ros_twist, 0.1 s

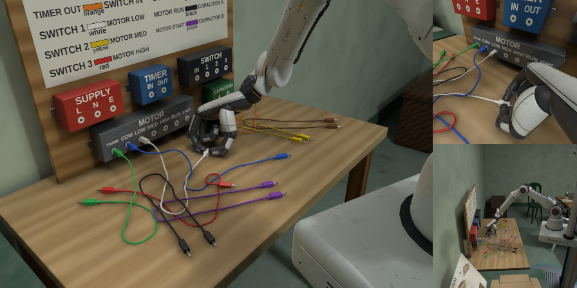R 682 83 -2, -28 39 -88, 81 58 0, 0, tips 25 51 154, 26 79 156, 9 63 90, -14 59 80, -31 59 73. Base. Camera -104 423 497, 79 -37 -48, -44 -90 -4

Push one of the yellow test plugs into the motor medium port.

twist: {linear: {x: -0.001, y: 0.001, z: 0.041}, angular: {x: 0.00, y: 0.00, z: 0.00}}
gripper: {position: 0.000}
thumb: {thumb_x: 0.000, thumb_y: 0.000, thumb_z: 0.000}
index: {index_x: 0.000, index_y: 0.000, index_z: 0.000}
middle: {middle_x: 0.000, middle_y: 0.000, middle_z: 0.000}
ring: {ring_x: 0.000, ring_y: 0.000, ring_z: 0.000}
little: {little_x: 0.000, little_y: 0.000, little_z: 0.000}
cmd_vel: {linear: {x: 0.000, y: 0.000}, angular: {z: 0.00}}
